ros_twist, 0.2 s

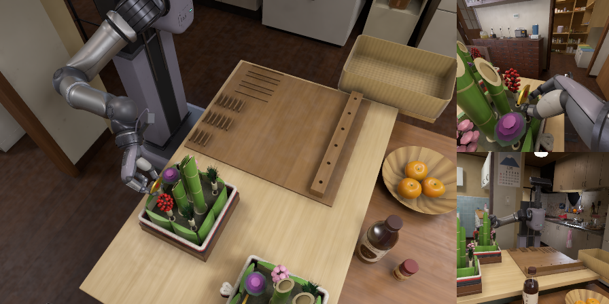R 382 -578 142, 77 -4 -64, -5 -100 0, 3, tips 13 27 105, 13 47 106, 5 38 53, -9 36 47. Base. Camera 733 -823 851, -29 48 -83, 89 46 -4

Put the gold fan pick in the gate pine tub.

twist: {linear: {x: 0.003, y: 0.000, z: -0.020}, angular: {x: 0.01, y: -0.03, z: 0.00}}
gripper: {position: 0.000}
thumb: {thumb_x: 0.000, thumb_y: 0.000, thumb_z: 0.000}
index: {index_x: 0.000, index_y: 0.000, index_z: 0.000}
middle: {middle_x: 0.000, middle_y: 0.000, middle_z: 0.000}
ring: {ring_x: 0.000, ring_y: 0.000, ring_z: 0.000}
cmd_vel: {linear: {x: 0.000, y: 0.000}, angular: {z: 0.00}}
